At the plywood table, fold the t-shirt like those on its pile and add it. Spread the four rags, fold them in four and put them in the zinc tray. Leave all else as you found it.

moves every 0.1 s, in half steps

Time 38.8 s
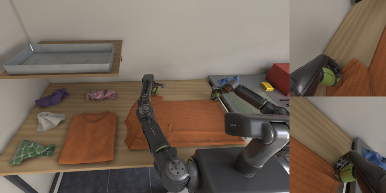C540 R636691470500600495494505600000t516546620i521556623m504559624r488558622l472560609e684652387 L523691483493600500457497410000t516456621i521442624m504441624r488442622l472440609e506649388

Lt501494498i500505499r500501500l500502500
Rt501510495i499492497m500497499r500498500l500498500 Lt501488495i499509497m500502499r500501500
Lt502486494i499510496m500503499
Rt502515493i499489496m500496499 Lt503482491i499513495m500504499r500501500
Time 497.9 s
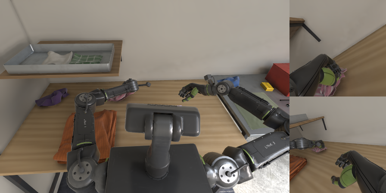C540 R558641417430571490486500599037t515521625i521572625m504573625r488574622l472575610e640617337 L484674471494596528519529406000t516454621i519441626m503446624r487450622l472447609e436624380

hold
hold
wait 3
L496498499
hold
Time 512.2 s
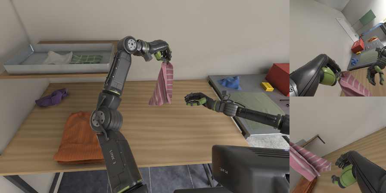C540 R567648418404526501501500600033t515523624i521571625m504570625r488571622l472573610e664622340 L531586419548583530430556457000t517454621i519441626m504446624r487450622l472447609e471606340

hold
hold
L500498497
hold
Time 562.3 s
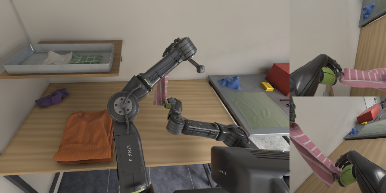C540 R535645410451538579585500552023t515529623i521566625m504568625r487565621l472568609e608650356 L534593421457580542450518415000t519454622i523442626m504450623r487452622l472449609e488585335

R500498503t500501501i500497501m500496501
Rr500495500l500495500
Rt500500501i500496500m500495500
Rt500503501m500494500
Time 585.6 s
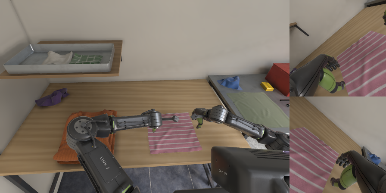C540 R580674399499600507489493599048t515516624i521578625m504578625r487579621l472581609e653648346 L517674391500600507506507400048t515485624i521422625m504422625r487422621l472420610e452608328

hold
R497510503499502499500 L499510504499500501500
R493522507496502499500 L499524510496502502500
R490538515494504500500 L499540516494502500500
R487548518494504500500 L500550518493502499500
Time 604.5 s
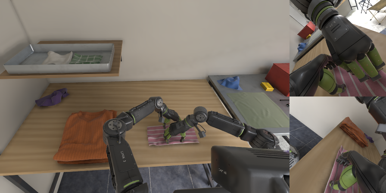C540 R547689378499600500400499494063t515508624i521586626m504586625r487586621l474582611e639651352 L547690401501600500400501494063t515492624i521415625m504414625r487414621l473411609e474631346

R501518499 L500518497500500500500
R501510499 L500510497
hold
R501502499
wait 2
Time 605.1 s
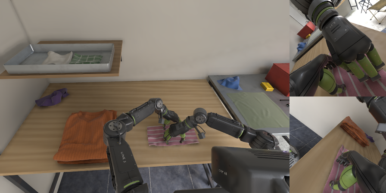C540 R547691378499600500400499494064t515508624i521586626m504586625r487586621l474582611e639653351 L547691401501600500400502494063t515492624i521415625m504414625r487414621l473411609e474632346

Rt500504500i500499500m500499500r500495500l499500498 L499504499t500496500i500502500m500501500r500506500l500506500
R500504500t501509500i499496500m500498500 L499506499t501491500i500504500m500502500
Rt501518499i499491500m500495500r500495500 Lt501484499i499508500m500504500
R500506497t502525497i499488499m500493499l499500499 Lt501479498i499510499m500506500r500502500l500502500
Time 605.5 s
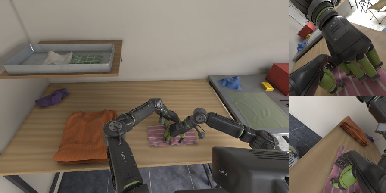C540 R547691378499600500400499494048t515518624i521580626m504583625r487581622l473582609e639653351 L547691401501600501400501494050t515483624i521420625m504417625r487419621l473418609e474632346

R500506497t501519497i500490499m500492499r500495500l500497500 L500508497i500509499m500506500r500504500l500503500
Rt501509498i500492499m500492499r500492500l500493500 Lt501491499i500507499m500506500r500507500l500506500
Rt500500501m500494501r500491500l500491500 Lt500499500i500504500m500506500r500507500l500507500
Rt499496502i500497500r500493500l500493500 Lt500503501r500506500l500506500
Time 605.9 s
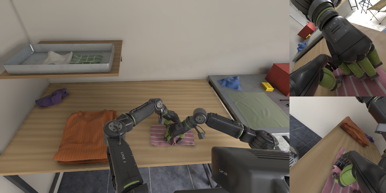C540 R547691378498600500400498494027t516531622i520571624m504574624r487572622l472573609e639653351 L547692401502600501400502494031t516471623i521427625m504424624r487427621l473425609e474633346

Rt499495501i500499500r500497500l500497500 Lr500503500
Rt499492501i500503500m500501500r500503500l500503500 Lt499507502i500498501m500500501r500498500l500498500
Rt500488502i501506501m500504501r500507500l500507500 Lt499511502i500496501m500498501r500494500l500494500
Rt500488502i501506501m500505501r500507500l500508500 Lt499512502i500495501m500497501r500494500l500494500
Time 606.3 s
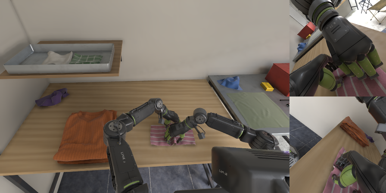C540 R547691378498600500400498494035t515525624i521575625m504575625r487575622l472577609e639653351 L547691401502600501400502494036t515476624i521426625m504424625r487424621l473422610e474632346

Rt500488502i500505501 Lt500512501i500495500
Rt500489501i500503500m500503500l500502500 Lt500511501
Rt500489500i500501500m500502500 Lt501510500i500497500m501498500
Rm500502500 Lt501509500
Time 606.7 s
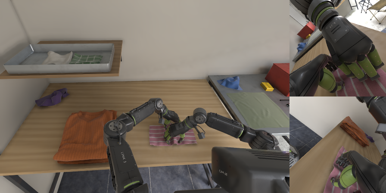C540 R547691378499600500400499494047t515516624i521578625m504578625r487578622l472580609e639653351 L547691401502600501400502494047t514484624i521421625m504422625r487422621l473420610e474632346

Rt500499500i500499500m500501500r500495500l500495500 Lt501497500i500501500m500501500r500505500l500505500
Rt500508500i500497500m500499500l500494500 Lt501489499i500504499m500502500
Rt501515498i500494499m500497499 Lt501483498i500508499m500504500
Rt501521496i500491498m500495499 Lt502480496i500509499m500505499
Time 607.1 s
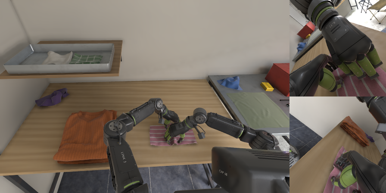C540 R547691378499600500400499494037t515524623i521574625m504576624r487573622l472575609e639653351 L547691401502600501400502494032t515473623i521427625m504425624r487427621l473425610e474632346

Rt502522495i500490498m500494499r500499500l500499500 Lt502483496i500509499m500505499r500502500l500502500
Rt501513497m500495500r500497500l500498500 Lt501492499m500504500r500504500l500504500
Rt500502500i500497500r500496500l500496500 Lt500501501i500502500r500504500l500504500
Rt499496503i500499501m500498501r500495500l500495500 Lt499505502m500502501r500504500l500504500
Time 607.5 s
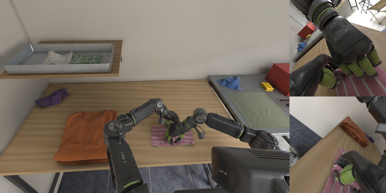C540 R547691378498600500400498494015t516538620i521566624m504571624r487569622l472572609e639653351 L547692401502600500400502494018t516463621i521432624m504429624r487431621l473429610e474633346

Rt499494503i500500501r500497500 Lt499505502i500500501m500501501
Rt499492502i500502501m500500501r500501500l500501500 Lt499508502i500499501m500500501r500499500l500499500
Rt499490502m500499501l500502500 Lt499511502m500501501
Rt499490502i500503501 Lt499511502i500498501m500501501
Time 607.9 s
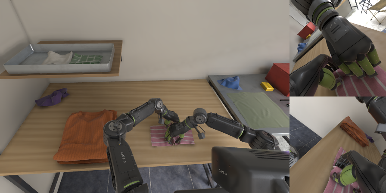C540 R547691378498600500400498494023t515531623i521567625m504570625r487569622l472571609e639653351 L547691401502600501400502494025t515471623i521432625m504430625r487431621l473429610e474633346

Rt500497502i500502501m500501501r500496500l500496500 Lt500503501m500499501r500503500l500503500
Rt500503500i500499500m500501500 Lt501494499i500502500m499500500
Rt501509498i500495499m500499499 Lt501487497i500506498m500502499
Rm500498499r500498500l500498500 Lt501487497
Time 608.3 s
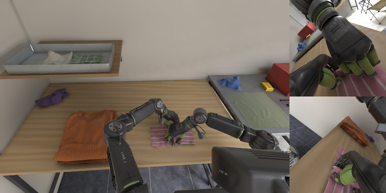C540 R547691378499600500400499494018t515535623i521566625m504569624r487565622l472567609e639653351 L547692401502600501400502494016t515464622i521434624m504431624r487434621l473432610e474633346

Rt501511497i500494499m500497500 Lt502484495i500509498m500504499r500501500l500501500
Rt501510497i500494499m500497500 Li500507499m500503500r500502500
Rt502515494i499490497m500495499r500499500l500499500 Lt502485494i500510498m500505500r500502500l500502500
Rt501512495m500495499r500498500l500498500 Lt501489496m500504500r500503500l500503500
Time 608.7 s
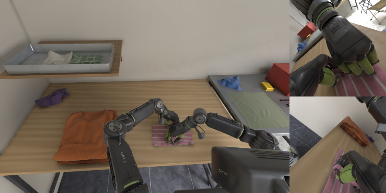C540 R547691378498600500400498494003t516545620i521561624m504565624r487564622l472566609e639653351 L547692401502600500400502494002t517454619i521439624m504435624r487436621l473434610e474633346

Rt502513494i500490497m500495499r500497500l500497500 Lt501487494i499511497m500505499r500503500l500503500
Lm500505499r500503500l500503500
Rt502515493i500489497m500496499r500498500 Lt501486493i499512496m500506498r500503500l500503500
Rt502516493i499488496m500496499r500498500l500499500 Lt502485493i500513496
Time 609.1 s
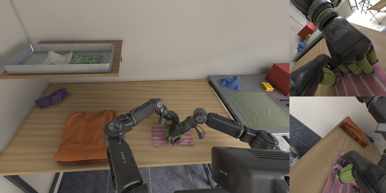C540 R547691378498600500400498494001t516545620i521560624m504562623r487562622l472563609e639653351 L547692401502600500400502494000t517453620i520439624m504437624r487439622l473438610e474633346

Rt502517492m500495499r500497500l500498500 Lm501506499
Ri499487496 Lr500501500l500501500
Rt502517492m501495499 L499506499t501484492i499514495m500507498r500502500l500501500
Rr500498500l500499500 Lm500507498l500502500
Rt503518491i500486495l500498500 Lt501483492
Rt503519491i500485495m500495498r500497499
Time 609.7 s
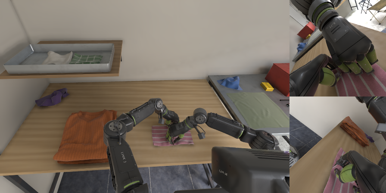C540 R547691378498600500400498494000t516546620i521560625m505560624r487559622l472560609e639653351 L547691401502600500400502494000t517453620i520439624m504438624r487441622l473440610e474633346

Li500515495r500501500
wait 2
Ri499484494l500499500 Lt501482491m500507497r500501500l500501500
Rm500494498
Lr500501500
Rt502520490
R501502496r501498500 L497504497i499516494
R501498496 L497500497
R503490497i498484494 L499492499e501490501
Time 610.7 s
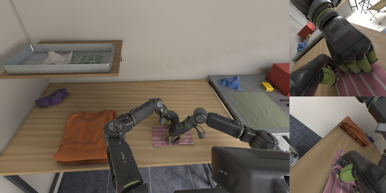C540 R547691378499600500400499494000t516546621i522560625m504560624r488557622l472559609e639653351 L547691401502600500400502494000t517453620i521439625m503438624r487442622l473441610e474632346

R500478497 L499480499r500501500e503482500
R500470497l501499500 L501470499m501507498
R500468497 L500468497
R500466497t503520490 L500468497
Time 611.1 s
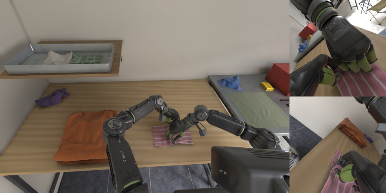C540 R547685378499600500400499494000t515546621i522560625m504559624r488557622l473558609e639650352 L547686401501600500400501494000t517453621i521439625m504439625r487443622l473441610e474629346

R500468497 L499468499t502481491l500501500
R500472500m500494498r500499500e498480506 L500470500m500507497r500501500
R501476499 L500476500i499517494
R500484497i498483494 L501484499
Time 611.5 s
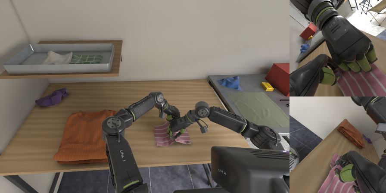C540 R547680378499600500400499494000t515546621i522561625m504559624r488557622l473558609e639647353 L547681401501600500400501494000t517453621i520438625m504439625r487444622l473442610e474626346

R500490497r500498500 L500490497t502481490
Rl500499500 Li500518493m501508497r500501500l500501500
Ri500482493
Rt504521489r500499499
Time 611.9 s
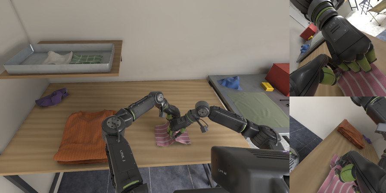C540 R547679378499600500400499494000t515546621i521560625m504559624r488556622l473557609e639646353 L547680401501600500400501494000t517453621i521438626m504440625r487445622l473443610e473626346

hold
Rm501494497
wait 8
R501496499 L501496499
R501488499e499492501 L501488499e503488503
R500476497e497480500 L500476500e504476501
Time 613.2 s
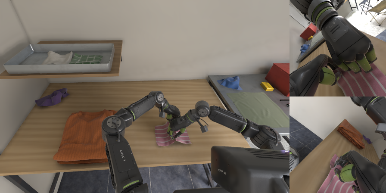C540 R547679378499600500400499494000t515546621i522560625m504559624r488556622l473557609e639646353 L547679401501600500400501494000t517453621i521439626m504440625r487445622l473443610e474625346

R500464497e497466500 L499464499e503466503
R500456497e499458501 L500456497e501460501
R500448497e499456501 L500448497e503458500
R500454497e499462501 L500454497e501462501
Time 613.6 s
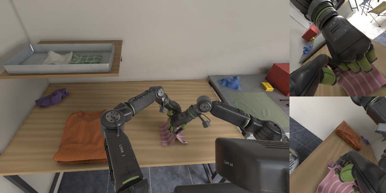C540 R547670378499600500400499494000t515546621i522560625m504559624r488556622l473557609e639637353 L547670401501600500400501494000t517453621i521439626m504440625r487445622l473443610e474616345

R500458497e497462500 L501458499e503464503
R501456499e497458500 L500456500e503462503
R501454499e499456501 L500454500e503458503
R500460497e499460501 L500460497e501460501
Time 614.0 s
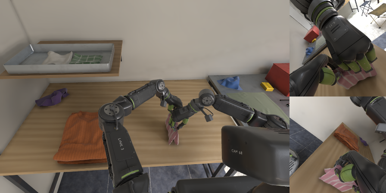C540 R547660378499600500400499494000t515546621i522560625m504559624r488556622l473557609e639628353 L547661402501600500400501494000t517453621i521439626m504440625r487445622l473443610e474607346

R500462497e497464500 L500462497e503466503
R500456497e497460500 L500454497e503462503
R500454497e499456501 L500454497e501456501
R500456497e499458501 L500458497e504460501
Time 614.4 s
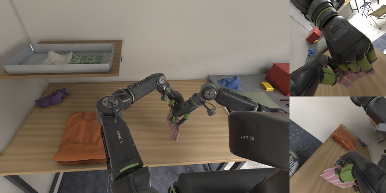C540 R547651378499600500400499494000t515546621i522560625m504559624r488556622l473557609e639619353 L547652401501600500400501494000t517453621i521439626m504440625r487445622l473443610e473598345

R500464497e497466500 L500464497e504470501
R500462497e497466500 L501462499e503468503
R500458497e499460499 L501458499e504462501
R500454497e500456500 L500454497e504458501
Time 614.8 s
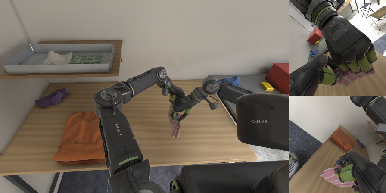C540 R547643378499600500400499494000t515546621i522560625m504559624r488556622l473557609e639611353 L547644401501600500400501494000t517453621i521439626m504440625r487445622l473443610e473590346

R500460497e500462500 L500460497e504462501
R501468496e499470499 L500468497e504470501
R501476499e499474499 L500476497e504474504
R501488499 L500488497
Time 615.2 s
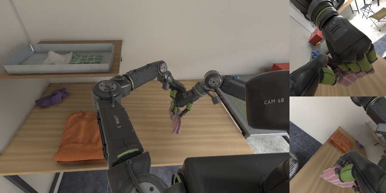C540 R547636378499600500400499494000t515546621i522560625m504559624r488556622l473557609e639604353 L547637401501600500400501494000t517453621i521439626m504440625r487445622l473443610e473582345

hold
L500498497
hold
hold
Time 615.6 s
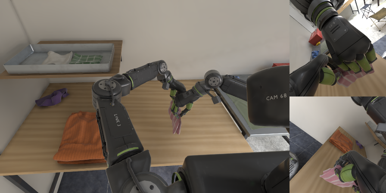C540 R547636378499600500400499494000t515546621i522560625m504559624r488556622l473557609e639603353 L547637401501600500400501494000t517453621i521439626m504440625r487445622l473443610e473582345

hold
hold
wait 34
R500484497503500500500 L500482497
R500466497504500501500 L499466499503500500500
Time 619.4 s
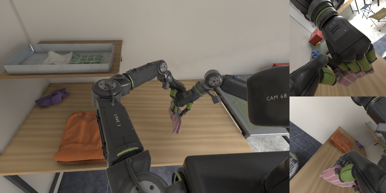C540 R547635378499600500400499494000t515546621i522560625m504559624r488556622l473557609e639603353 L547636401501600500400501494000t517453621i521439626m504440625r487445622l473443610e473581345

R496446496507500501500 L496446499506500502500
R491434498507500501500 L491432498506500502500
R487428497507500501500 L489426498506500502500e498462493
R484430497507500501500 L484428499506500502500e498458490
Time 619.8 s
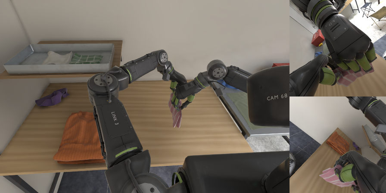C540 R546622378498600505400498494000t515546621i522560625m504559624r488556622l473557609e638596355 L545623402500600504400500494000t517453621i521439626m504440625r487445622l473443610e472575344

R483430498509498502500 L482428500506500502500
R482430500509500502500 L479430500506500502500
R479430497509500502500 L477430499506500502500
R479432497509500502500e476456506 L474430499507500504500
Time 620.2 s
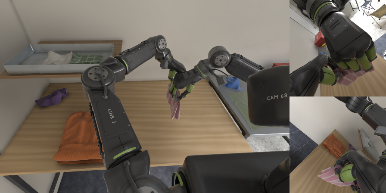C540 R541608379497599511400497493000t515546621i522560625m504559624r488556622l473557609e633588356 L540608402498600509400499494000t517453621i521439626m504440625r487445622l473443610e470567341

R476432497509500502500 L474430499506500505500
R476432497509500502500 L474432499504500504500
R473434497509500502500 L472434499506500502500e502468489
R469436499509500502500 L467436500507498504500
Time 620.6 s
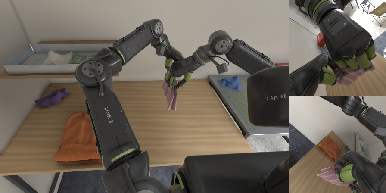C540 R536594379495598517400496493000t515546621i522560625m504559624r488556622l473557609e628579357 L534594402496599513400496494000t517453621i521439626m504440625r487445622l473443610e469560338

R463438497507498504500 L463438499506498505500
R460440497507498504500 L459440498504500504500
R457442497507500504500 L456442498504500504500
R454444497507500504500 L454446497504500504500
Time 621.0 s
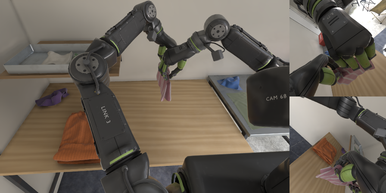C540 R527581379493597522400494492000t515546621i522560625m504559624r488556622l473557609e618571357 L525581403493598517400494493000t517453621i521439626m504440625r487445622l473443610e468555335

R453446496507498504500 L454446497504498504500
R452446497507498504500 L453448498506498505500
R452448497506500505500e451462486 L452448497e508476491
R452448497507500507500e451460483 L450450499503500505500
